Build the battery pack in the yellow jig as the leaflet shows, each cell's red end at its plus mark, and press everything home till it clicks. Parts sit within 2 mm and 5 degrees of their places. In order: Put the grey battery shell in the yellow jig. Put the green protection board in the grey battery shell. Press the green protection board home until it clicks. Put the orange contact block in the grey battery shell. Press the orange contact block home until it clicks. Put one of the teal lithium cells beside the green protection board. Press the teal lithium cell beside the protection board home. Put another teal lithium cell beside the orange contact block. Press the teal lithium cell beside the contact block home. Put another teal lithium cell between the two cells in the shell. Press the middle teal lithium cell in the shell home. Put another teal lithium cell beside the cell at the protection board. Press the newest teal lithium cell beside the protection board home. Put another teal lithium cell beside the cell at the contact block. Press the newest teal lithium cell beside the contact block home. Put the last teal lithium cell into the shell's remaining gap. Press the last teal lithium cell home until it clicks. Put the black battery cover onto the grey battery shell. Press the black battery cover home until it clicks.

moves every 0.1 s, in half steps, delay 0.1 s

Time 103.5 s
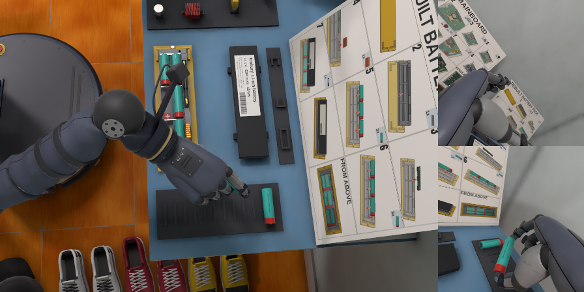C573 R513681287539592491578462450040t515509625i516584626m507545563r490543556l478542550e409687276 L485615398548493413412497452096t515512623i521394624m504394625r487393622l472396602e425665490

R475494523477440516500e472454431
R473496524480438513500
R473498524480436510500
R473498524480436505500
R473500524480436502500
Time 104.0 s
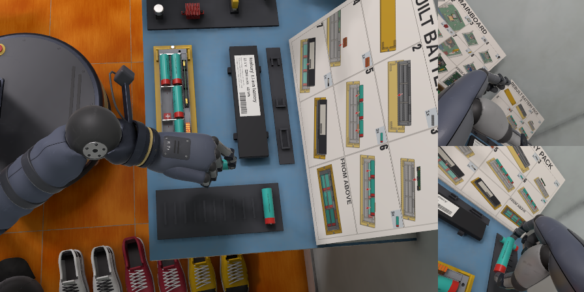C573 R505680294532594489594469512040t516509625i516584626m507545563r490543556l478542550e401674260 L485615398548493413412497452096t515512623i521394624m504394625r487393622l472396602e425665490

R472500523479436500500
R472502523478436496500
R474502521476436492500
R474504521476438489500
R475508520477440483500
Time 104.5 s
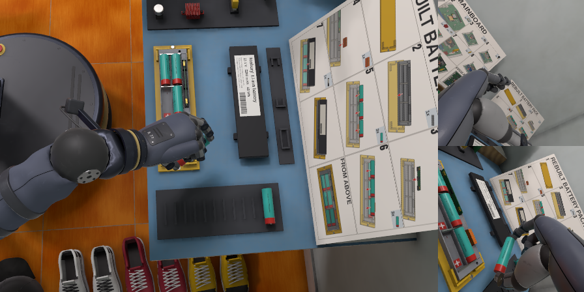C573 R498681300542590490568477570040t516509625i516584626m507545563r490543556l478542550e395659250 L485615398548493413412497452096t515512623i521394624m504394625r487393622l472396602e425665490

R475510520475442479500
R475510517476444473500e478484490
R475514517475446469500
R474520516476450468500
R475524517477454469500
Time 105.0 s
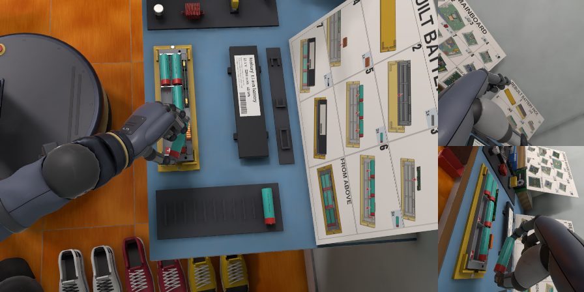C573 R492684306565576497517489598040t516509625i516584626m507545563r490543556l478542550e388655247 L485615398548493413412497452096t515512623i521394624m504394625r487393622l472396602e425665490

R475530517481464476500
R479534516488478484500
R490522509495490491500
R497506503499496499500
hold
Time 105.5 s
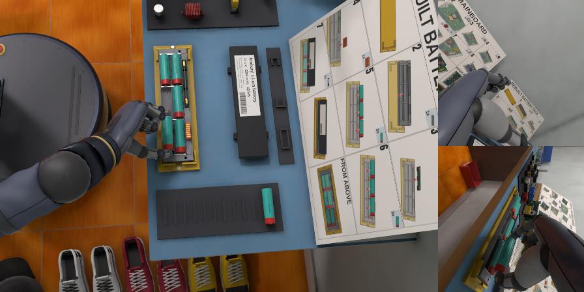C573 R487690310577564506493500600040t516509625i516584626m507545563r490543556l478542550e384658248 L485615398548494413412497452096t515512623i521394624m504394625r487393622l472396602e425665490

hold
R500508500
R500516500500498500500
R500514500
R500510500500500500500
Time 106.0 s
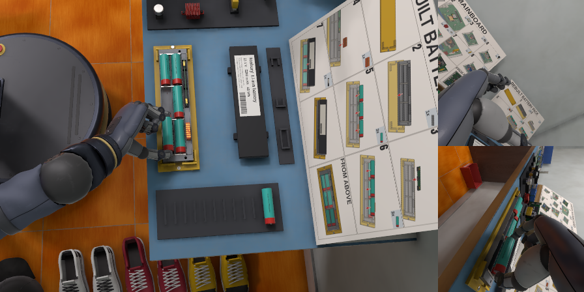C573 R487692310576564507491500600040t516509625i516584626m507545563r490543556l478542550e384659248 L485615398548494413412497452096t515512623i521394624m504394625r487393622l472396602e425665490

R500510500
R500510500
R500506500
hold
Rt503515499i500486499
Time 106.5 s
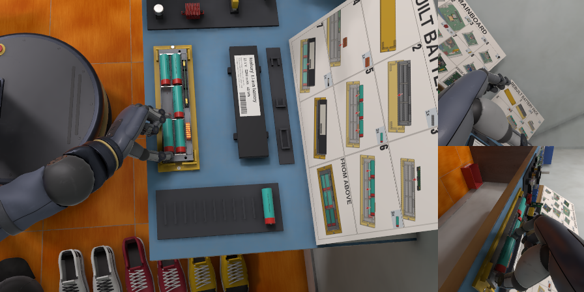C573 R487694310576564506492500600040t515510625i515584626m507545563r490543556l478542550e384660249 L485615398548493413412497452096t515512623i521394624m504394625r487393622l472396602e425665490

hold
Rt502512499i500489499
R500500500t501504500i501496500
R500496500t500499500i501501500
R501484501500500508500t500498500i501502500
R504472502499500517500t499497500i500503500
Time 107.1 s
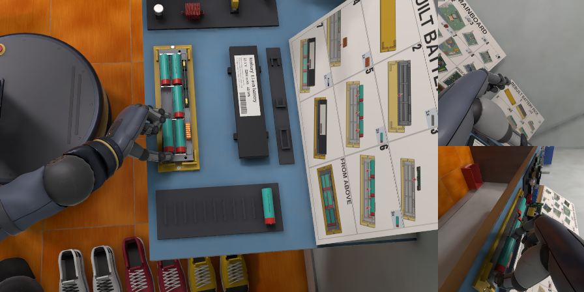C573 R487693310574567506492500600043t516507625i515586625m507545563r490543556l478542550e385659248 L485615398548494413412497452096t515512623i521394624m504394625r487393622l472396602e425665490

R504474502499500525500i500503500
R504486502497502530500t500498500m500499503r500499502l500499501
R503492500496502520500t500498500m500499507r501497503l501498505
R500498500498500507500m500499508r500499505l500499504
Rm500499507r500499504l501498506
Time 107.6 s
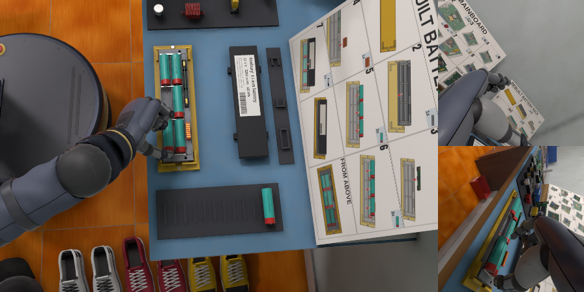C573 R488690310561579504492500600046t515505625i515589625m507544569r490541559l478540554e393657249 L485615398548494413412497452096t515512623i521394624m504394625r487393622l472396602e425665490

Rm500500505r500501505
R501498501501500501500t500503500i500496500r500499506l501499504
R503496500500500508500t500511500i500488500
R503496500498500515500i500488500
R501498501498500513500t500510500i500489500l500500501
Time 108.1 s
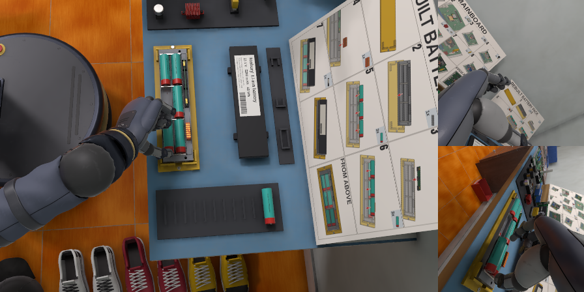C573 R488689310556583504492500600033t515513625i515579625m507544574r490540566l479539559e396658249 L485615398548494413412497452096t515512623i521394624m504394625r487393622l472396602e425665490

R500500500t500508500i500495500
Rt500501500i500496500
R499502499t501513498i501485497m500500498r500500498l501500498
R500504500t500501500i500497500m500500501r500500499l501500500
R500508500t500501500i500503500r500500501
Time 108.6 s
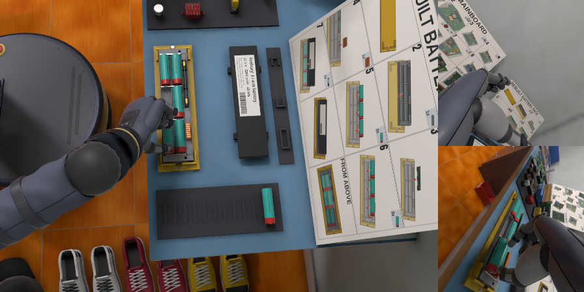C573 R488690310554584504492500600015t515524624i516565624m507543573r490540565l479539559e397658250 L485615398548494413412497452096t515512623i521394624m504394625r487393622l472396602e425665490

R500514500i499508501r500500501l500500501
R500520500t500498500
R499526501t501498500i499504501
R497528500t503497500i500504501
R496522501i501504501
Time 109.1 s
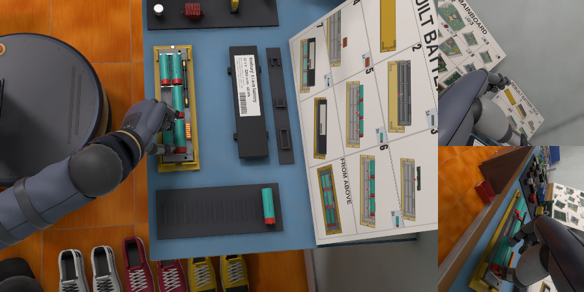C573 R489693310556583504493500600021t513522624i514572625m507544575r490540566l479539560e396660250 L485615398548493413412497452096t515512623i521394624m504394625r487393622l472396602e425665490

R493516501t504497501i501504501
R493504501
R493492501t505497501
R494482503500498503500i502504501
R496476501t505498500
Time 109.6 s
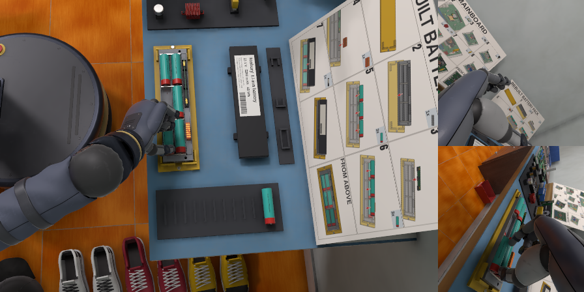C573 R488691311554584504492500600026t516519625i515575626m507544575r490540566l479539560e397659250 L486615398548494413412497452096t515512623i521394624m504394625r487393622l472396602e425665490

R499482499t502500500i500499499
R500492500t498502500i499498499
Ri499498499
R500500500
R504500496t499496500i500504500
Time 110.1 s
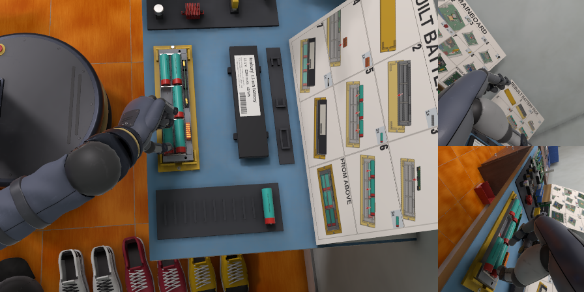C573 R488689310554584504492500600023t516520625i515574625m507544575r490540566l479539560e397658250 L485615398548494413412497452096t515512623i521394624m504394625r487393622l472396602e425665490

R528494480500500494500t499487500i500513500
R558488460501500489500t500479500i500521500
R585486442502500485500t500478500i500521500
R600490428502500482500i500513500
R604494424502500479500
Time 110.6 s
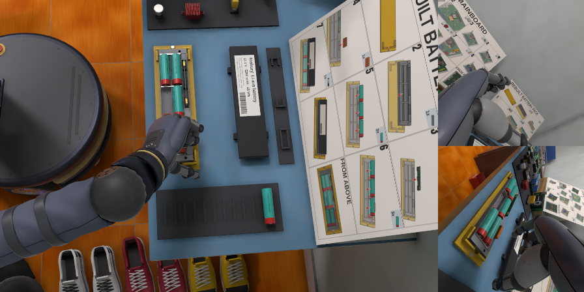C573 R505686298563577506492499600061t515495625i515599625m507544575r490540566l479539560e405663254 L485615398548494413413497452096t515512623i521394624m504394625r487393622l472396602e425665490

R605498426501502477500
R600504431500502479500
R588508439499502484500
R566514454499502490500
R541516471499500493500
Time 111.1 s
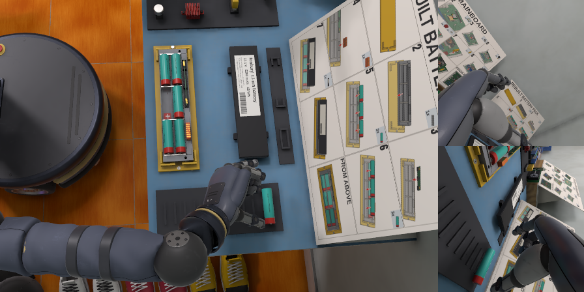C573 R531687280574566506492499600063t515494625i515599626m507544575r490540566l479539560e423664265 L485615398548494413413497452096t515512623i521394624m504394625r487393622l472396602e425665490

R519512485
hold
hold
hold
R503522500499502493500t500502500i500497500
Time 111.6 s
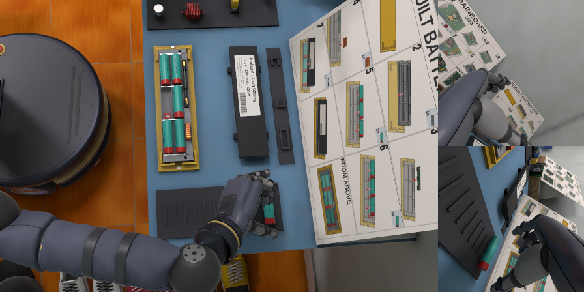C573 R533689278576565506492500600063t515494625i515599626m507544575r490540566l479539560e426664267 L485615398548493413412497452096t515512623i521394624m504394625r487393622l472396602e425665490

R507542502499500487500t500510500i500489500
R506538500502500490500i500489500
R503522500t500509499i500490499
R500512503t500509499i500490499
Rt500510500i500496500
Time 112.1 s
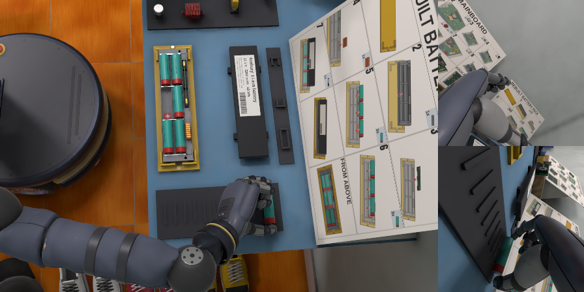C573 R534696279580560506492500600043t515506624i515584625m507544575r490540566l479539560e425668269 L485615398548494413412497452096t515512623i521394624m504394625r487393622l472396602e425665490

Rt501500500
Rt501504500i501494500m500500499r500500499l500500499
Rt500509500i501486499m500500497r500500497l500500498
Rt500514500i501483499l501500497
Ri501485499m500500497r500500497
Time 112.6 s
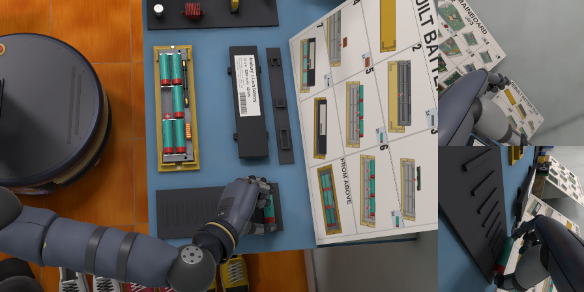C573 R534696279580560506492500600041t515507624i515582625m507544572r490540564l479539558e425668269 L485615398548493413412497452096t515512623i521394624m504394625r487393622l472396602e425665490

Rt501516499i502485499m500500497r500500497l501501497
Rm500500497r500500497
Rm500500497r500500497l500501498
R500498500i501485498m500500497r500500497l500500498
R500492500
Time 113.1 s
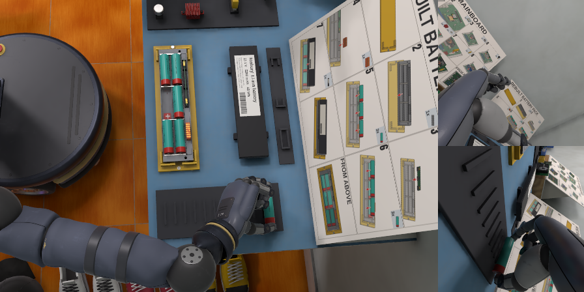C573 R534696279580560506492500600040t515508625i515582626m507544568r490540560l479540554e425668269 L485615398548493413412497452096t515512623i521394624m504394625r487393622l472396602e425665490

R497480503m500500497r500501497l500501498
R479462519
R458450541m500500497l500501498e454498464
R435458565500500503500
R414474587m500501498r500501499l500501499
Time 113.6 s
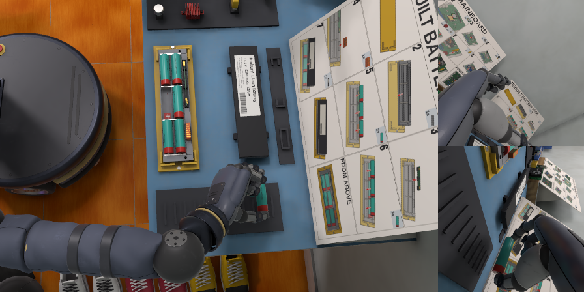C573 R526687287579561505493500600040t515508625i515582625m507544564r490541557l478541551e415668262 L485615398548493413412497452096t515512623i521394624m504394625r487393622l472396602e425665490

R406488596500500503500
R405494597500500503500
R405500597r499502499
R405504595501498504500
R412508588
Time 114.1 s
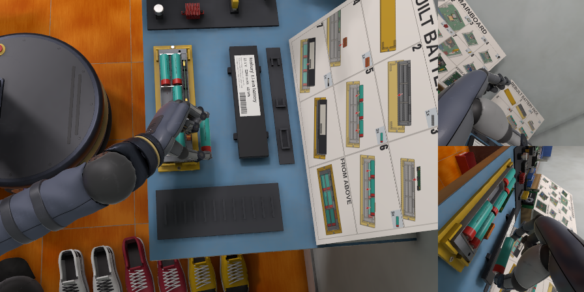C573 R499686314577563505493501600041t515508625i515582625m507545563r490543556l478542551e397666254 L485615398548493413412497452096t515512623i521394624m504394625r487393622l472396602e425665490

R424514577
R444518557501500501500
R464518538
R484512518
hold
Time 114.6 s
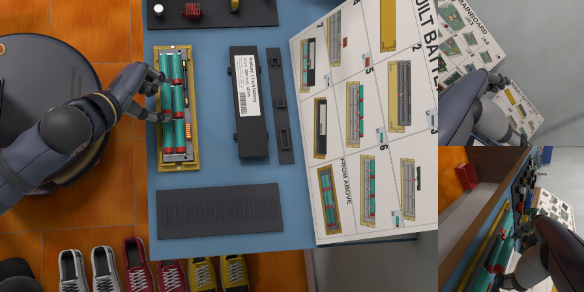C573 R486690328577564505493500600041t515508625i515582625m507545563r490543556l478542551e391668254 L485615398548494413412497452096t515512623i521394624m504394625r487393622l472396602e425665490

R500500500
hold
R500500500
R501506499
R503514500499498501500
R501514501
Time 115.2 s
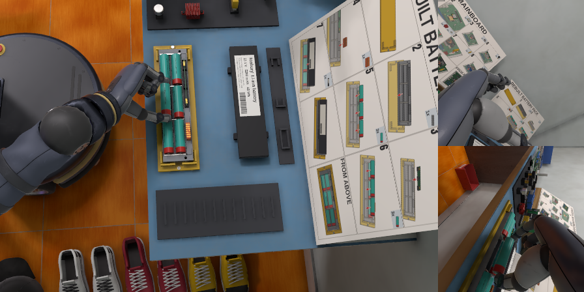C573 R486692328576565505493500600041t515508625i515582625m507545563r490543556l478542551e392669254 L485615398548494413412497452096t515512623i521394624m504394625r487393622l472396602e425665490

R500508500
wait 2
R500502500
hold
Rt501512499i501489499
R500500500t500504500i500496500
R500496500t500499500i500501500
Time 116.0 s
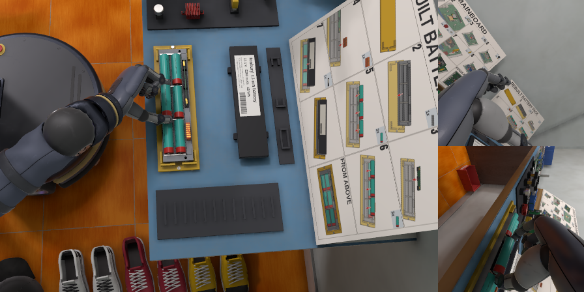C573 R486693328576565506492501600041t515507624i515582625m507545563r490543556l478542551e391669254 L485615398548493413412497452096t515512623i521394624m504394625r487393622l472396602e425665490

R500488500500500508500t500498500i500502500
R503482500499500517500t500497500i500503500
R504484499497500524500t500497500i500503500
R503488500499500528500i500505500m500500502r500499501l500499501
R500494500499500520500t501500500m500499506r500499502
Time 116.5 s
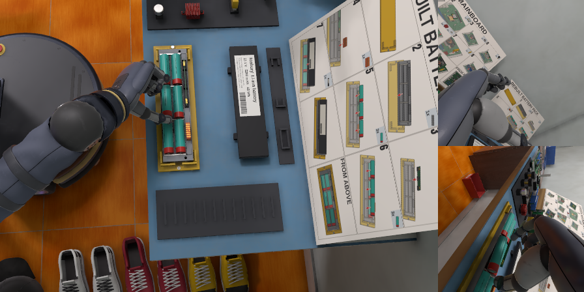C573 R486690328564577505492500600048t515503624i515587625m507545563r490543556l478542551e399667255 L485615398548494413413497452096t515512623i521394624m504394625r487393622l472396602e425665490

R500498500t500501500r500498506l501498505
Rm500500506r500499504l501499503
Rm500500506r501497504l501499506
R500498500500500503500t500504500i500495500m500500506r500499506l501499505
R501498499499500511500t500512500i500487500
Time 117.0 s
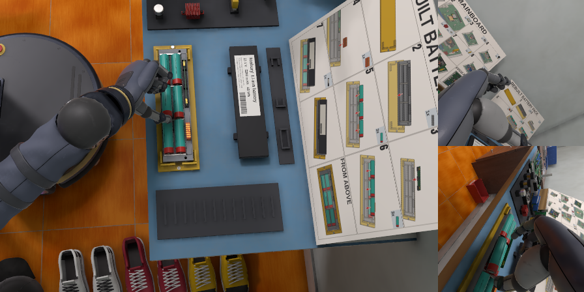C573 R486690328561579505492500600046t515505624i515589625m507544573r490539563l479539558e401667255 L485615398548493413412497452096t515512623i521394624m504394625r487393622l472396602e425665490

R503496500499500517500i500487500
R501496501499500511500t500511500i500489500
R500500500t500507500i500495500
R500502500t500502500
R500502500t500502500i500499500
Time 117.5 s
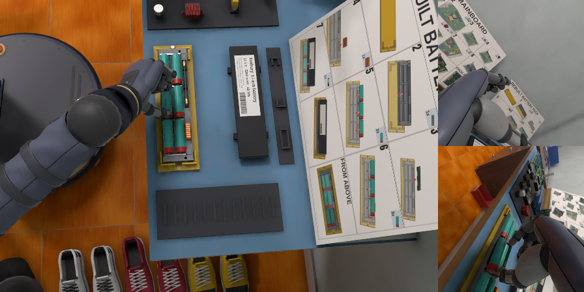C573 R486690328554584504492500600025t515519624i515574625m507544575r490540566l479539560e404667256 L485615398548493413412497452096t515512623i521394624m504394625r487393622l472396602e425665490

R500504500i501497500m500500499
R500508500t501506499i501492499m500500498r500500498l500500498
R500514500m500500497r500500497
R499520501t501502500i499502500m500500501r500500501l500500501
R497526503t502502500i499505501r500500502l500500501
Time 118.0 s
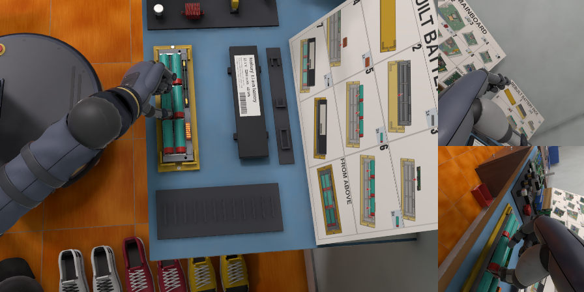C573 R487692327555583504493500600022t512519624i515569625m507544572r490540564l479539558e403668256 L485615398548493413412497452096t515512623i521394624m504394625r487393622l472396602e425665490

R496528501t504502500i500506501
R496522501i500507501
R493516501t504502500i501508501
R491506502i501508501
R493494504t505501500i501508501
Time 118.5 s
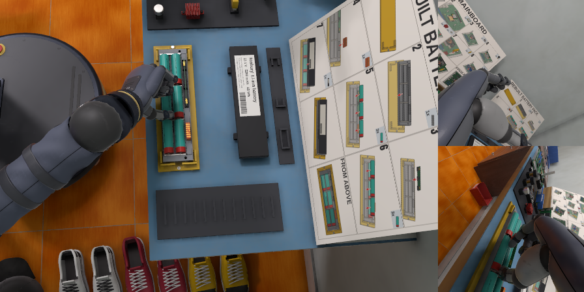C573 R487693327556583504493499600021t513521624i514571625m507544575r490540566l478539559e403668256 L485615398548494413412497452096t515512623i521394624m504394625r487393622l472396602e425665490

R493482504i501508501
R494474503t505501501i501505501
R497480500t501500500i500498500
Rt498499500i500496500
Ri499495500
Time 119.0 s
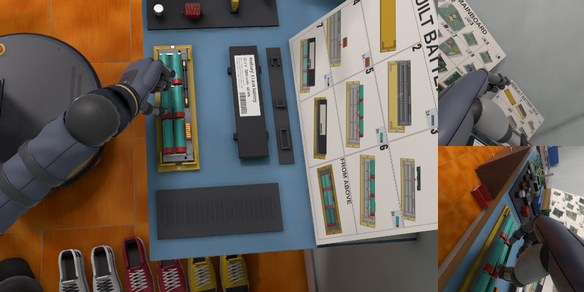C573 R486689328554584504492500600024t517521624i515576626m507544575r490540566l478539559e404667256 L485615398548494413412497452096t515512623i521394624m504394625r487393622l472396602e425665490

R503500500i500497500
Ri500499500
Rt499496501i501504501m499500504
Rt499487502i501513501m499503520
Rt499476500i503522500m498523541
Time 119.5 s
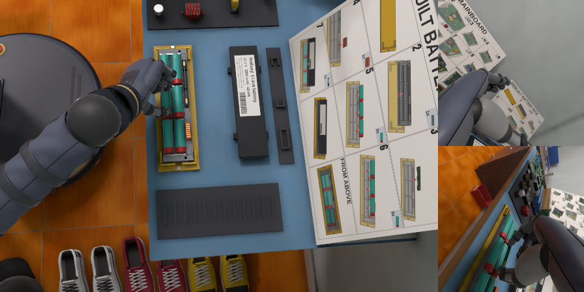C573 R486689328554584504492500600030t515516625i516579627m506543581r490540566l478539559e404667256 L485615398548493413412497452096t515512623i521394624m504394625r487393622l472396602e425665490

Rt500474498i506524498m500554544
Rt500480497m499553529
Ri505511498m502536509
Rm501518500
hold
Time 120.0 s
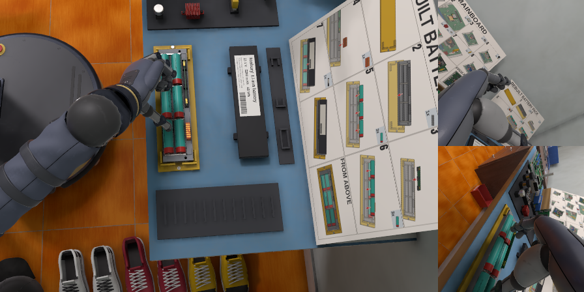C573 R486689328554584504492500600096t515488623i523606624m506601625r490540566l478539559e404667256 L485615398548494413412497452096t515512623i521394624m504394625r487393622l472396602e425665490

Ri501500500
Rt500505501i501498500m500498500
R510496502505510506500t500509501i500490501m500491500
R524492503514524512500i500493501m500494500
R538490503520538517500t500506500i500493500m501495500
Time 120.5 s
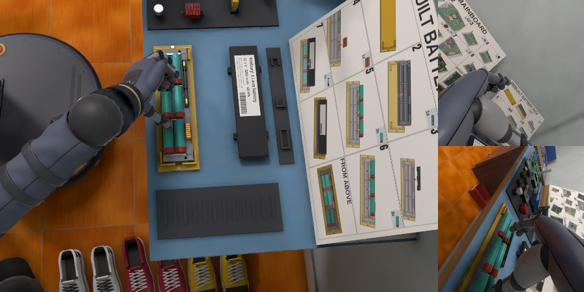C573 R489688328551586504501495600088t515496624i524598625m506599625r490540566l478539559e406668257 L485615398548494413412497452096t515512623i521394624m504394625r487393622l472396602e425665490

R549490504523548522500t500503500i500498500
R552490504524554524500t500508501i500495500m500495500r500501498l500500499
R554492503522556524500t500500501i500499500m500497500r500501500l501500500
R552496504519558524500t500499500i500501500
R554496505517560522500i500502500r500500501l500500501
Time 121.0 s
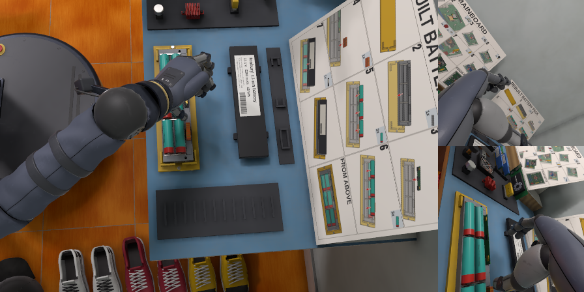C573 R502687328532595502552481583080t515500625i524594625m506595625r490541566l479539559e415673266 L485615398548494413413497452096t515512623i521394624m504394625r487393622l472396602e425665490

R554496505515560522500
R552498504512560522500
R555500504509560522500
R555502504506560522500
R554504505503558521500
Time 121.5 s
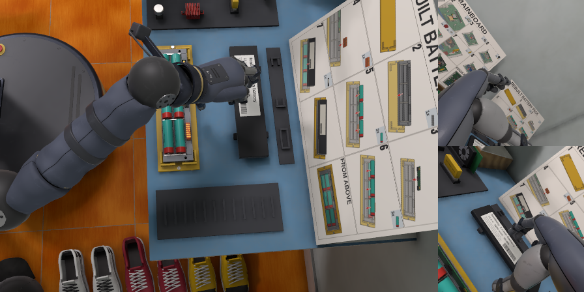C573 R517687329511599501592489538082t515499624i524595625m507595625r490541566l478539560e429675279 L485615398548494413413497452096t515512623i521394624m504394625r487393622l472396602e425665490

R551508505501552518500
R544512503498538513500
R534516502498522507500
R521512500498512504500
hold
